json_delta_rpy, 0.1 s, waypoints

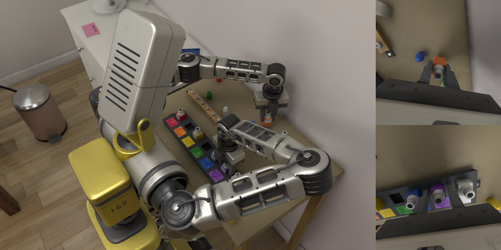R 306 -68 44, 0 0 -100, -2 -100 0, 44. L 553 6 59, 0 0 -100, 86 -51 0, 29. Base. Camera -85 -517 962, 32 56 -76, 83 -55 -6

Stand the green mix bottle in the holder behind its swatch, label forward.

{"right": {"position": {"x": 21.5, "y": -1.1, "z": 36.9}, "rotation": {"roll": 0.0, "pitch": 0.0, "yaw": 0.3}}, "left": {"position": {"x": -57.0, "y": 36.4, "z": 55.8}, "rotation": {"roll": -0.1, "pitch": -0.2, "yaw": -13.8}, "grip": 0.22}}
